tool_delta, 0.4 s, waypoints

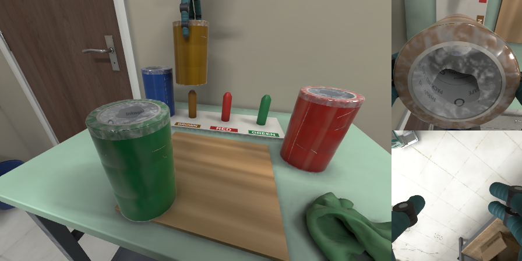R 438 7 -129, 0 100 0, 93 0 37, 70, tips 0 -44 146, 12 43 146, -12 43 147. L -15 -18 554, 1 100 -1, -21 -1 -98, 98, tips 0 59 146, 12 -56 147, -12 -56 147. Base. Head 46 30. Camera 265, 0 50 87, 100 0 0

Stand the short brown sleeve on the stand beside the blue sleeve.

R499500500500500500499t500500499i500500500m500500500 L499499569501500500486t500466498i500530499m500531499 B500500500 E500500
